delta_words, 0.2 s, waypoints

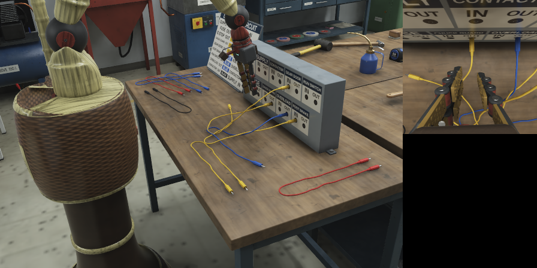R 152 570 1395, 18 98 8, 40 0 -92, 26. Base. Camera 716, -3 47 88, 100 7 0

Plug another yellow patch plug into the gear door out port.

R left 13 up 42 away 17 tipnear 1 ccw 9 tipleft 2 B500500500
